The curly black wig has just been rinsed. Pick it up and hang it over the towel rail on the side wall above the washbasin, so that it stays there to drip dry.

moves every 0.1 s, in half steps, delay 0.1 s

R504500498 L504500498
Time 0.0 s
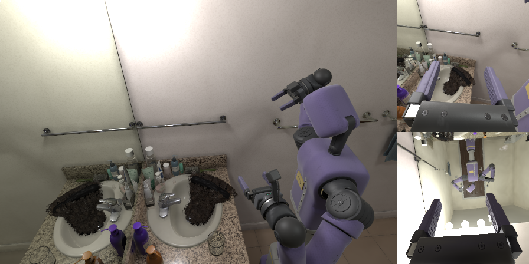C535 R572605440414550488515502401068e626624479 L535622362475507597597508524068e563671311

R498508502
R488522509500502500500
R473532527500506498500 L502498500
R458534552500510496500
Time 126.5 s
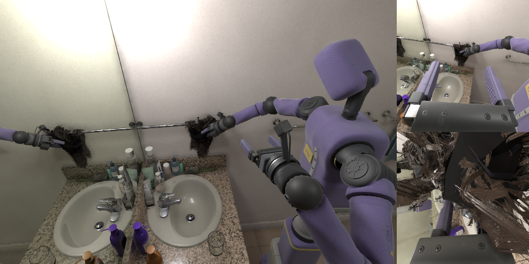C535 R501683501429562532570568523037e584627477 L535589362475507597597507524068e579625292

R541492430490502502518
R539492430488502501500e533498510
R535492432490502500508e536524500
R529494447492500500500e538540492
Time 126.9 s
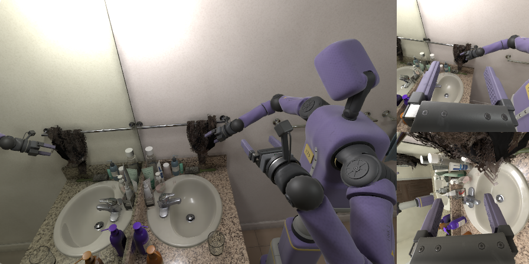C535 R509681486428563529569570517067e592625480 L535589362475507597597507524068e579625292

R524496465494500500500e531540488
R517496479496502500500e520528491
R510498492
hold
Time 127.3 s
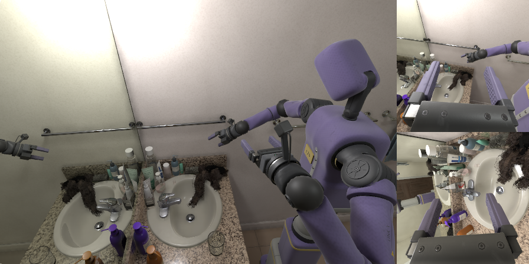C535 R513680480429564527569571514068e599632479 L535589362475507597597507524068e578625292

hold
hold
hold
hold
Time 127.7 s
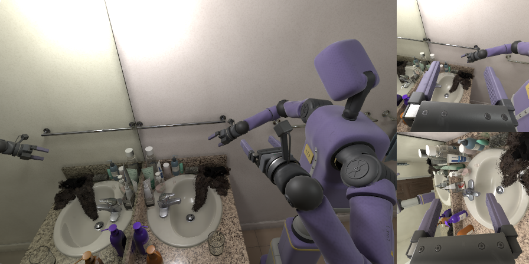C535 R513680480429564527569571514068e599633478 L535589362475507597597507524068e578625292

R504500500
R504500502
hold
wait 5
R504496502494506504500
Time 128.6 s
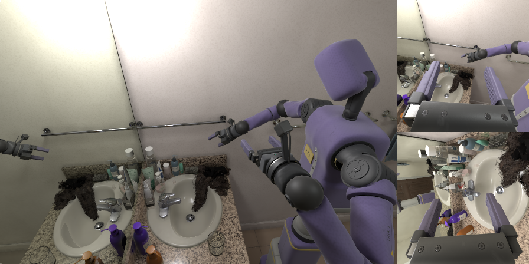C535 R513681480429564527569571514068e600632479 L535589362475507597597507524068e578625292

R506494508486514507500
R509494512480520507500
R509494512476524509500
R509492514477526511500
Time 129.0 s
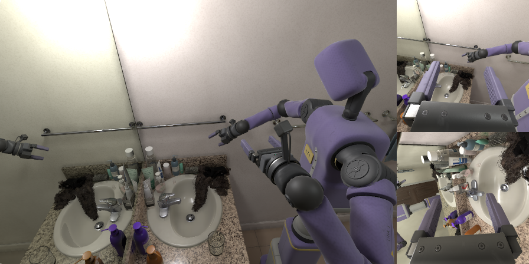C535 R514680482429564528567574501068e601632479 L535589362475507597597507524068e578625292

R509492514477524511497
R509494512474524509500
R509494512474526509496
R511494512477526511500
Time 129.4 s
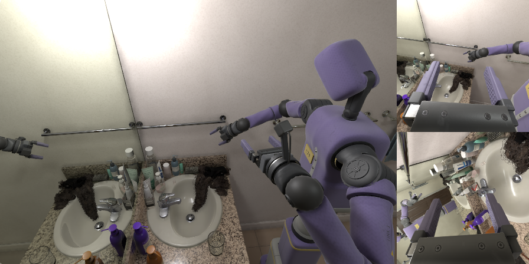C535 R515679485429564529559576474066e602633479 L535589362475507597597507524068e578625292

R511494512477526511500
R509494512474526509500
R509494512474524509500
R508494510477524511500
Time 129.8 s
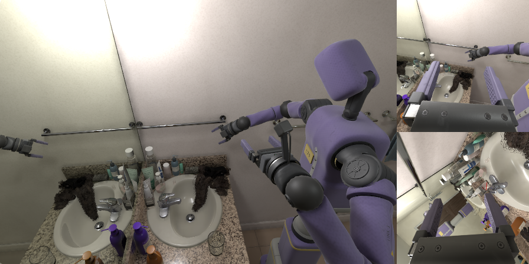C535 R516678488430565531545573449064e604634478 L535589362475507597597507524068e578625292

R510494510477526511497
R510494510476526509500
R510496510476524509500
R508496510477524511500
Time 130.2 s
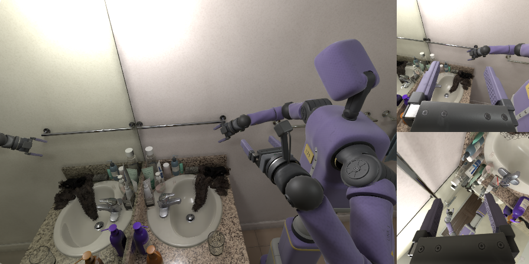C535 R518677490431565532528564429062e606636477 L535589362475507597597507524068e578625292

R508496510475526511500
R508496510474526509500
R510494510476526509500
R510496510476526509500
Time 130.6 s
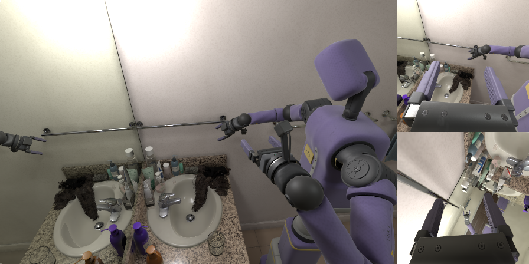C535 R519677493432566532508550414061e607638476 L535589362475507597597507524068e578625292

R510496508477524511497
R510496508477524511500
R508496508474526509500
R508496510474526509500
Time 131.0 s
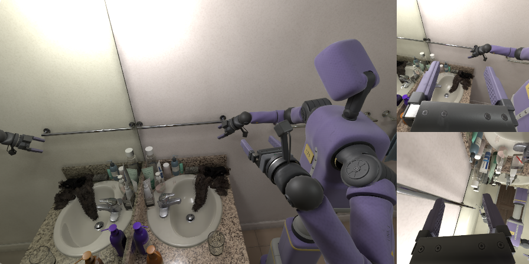C535 R521676495433567533488533406058e608641474 L535589362475507597597507524068e578625292

R508496510476524509500
R510494510476524509500
R510494508477526511500
R508496506480522509497
